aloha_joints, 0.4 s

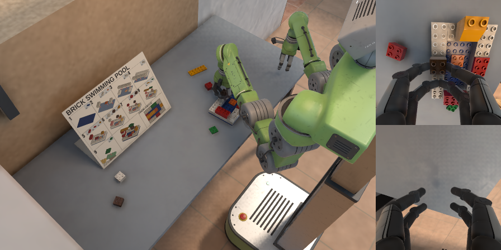R joints 38 -34 92 52 55 -141 84, 371 -423 70, 0 0 -100, 38 -92 0, 50, tips 19 -33 147, 18 33 147, -18 33 147, -18 -33 146. L joints -34 8 73 17 44 -123 82, 493 -84 51, -2 0 -100, -100 -8 2, 24, tips 19 19 146, 18 -21 146, -18 -3 141, -18 6 141. Torso joints 627. Base. Camera -11 787 1249, 36 -44 -82, -77 -64 0
[-0.592, 0.145, 1.266, 0.304, 0.760, -2.151, 1.425, 0.19, 0.019, 0.019, 0.146, 0.018, -0.021, 0.146, -0.018, -0.003, 0.141, -0.018, 0.006, 0.141, 0.661, -0.596, 1.603, 0.905, 0.960, -2.465, 1.473, 0.39, 0.019, -0.033, 0.147, 0.018, 0.033, 0.147, -0.018, 0.033, 0.147, -0.018, -0.033, 0.146, 0.627, 0.000, 0.000, 0.000]

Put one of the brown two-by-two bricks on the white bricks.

[-0.601, 0.112, 1.284, 0.329, 0.744, -2.142, 1.413, 0.07, 0.019, -0.017, 0.124, 0.018, 0.029, 0.114, -0.018, 0.028, 0.117, -0.018, -0.026, 0.118, 0.661, -0.596, 1.603, 0.905, 0.960, -2.465, 1.473, 0.39, 0.019, -0.033, 0.147, 0.018, 0.032, 0.146, -0.018, 0.032, 0.147, -0.018, -0.033, 0.147, 0.627, 0.000, 0.000, 0.000]
